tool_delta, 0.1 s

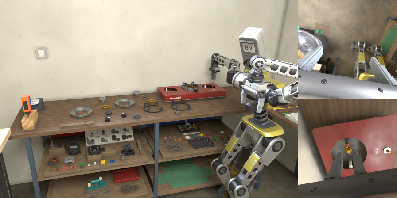R 619 646 2276, 0 100 0, 32 0 -95, 22. L 492 445 1100, 0 100 0, -26 0 97, 110. Base. Camera 789, 0 35 94, 100 -1 0

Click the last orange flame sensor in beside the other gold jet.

R500500500 L500500500 B503500500
